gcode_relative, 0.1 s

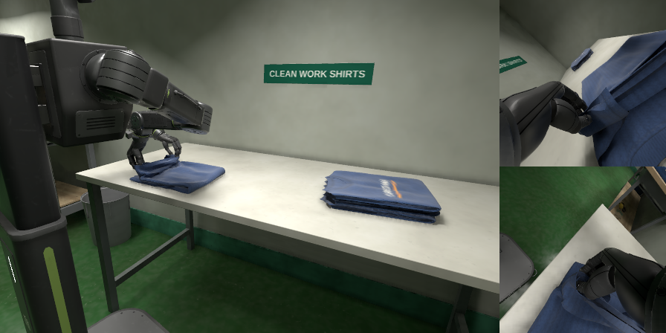R 307 196 63, 5 -32 -95, -16 93 -32, 0, tips 13 36 103, 17 48 105, 3 49 105, -11 45 102, -23 45 91. L 524 250 63, 11 -30 -95, -31 89 -32, 4, tips 14 -33 103, 17 -51 105, 3 -50 104, -11 -46 102, -24 -47 92. Base. Camera -257 -819 408, 75 59 -30, 62 -79 1

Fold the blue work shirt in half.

T1 G91 G1 X-0.3 Y0.3 Z-1.6 A-0.2 B0.0 C0.0 S0.0
T2 G91 G1 X-0.2 Y0.2 Z-1.8 A-0.3 B-0.1 C0.0 S0.0
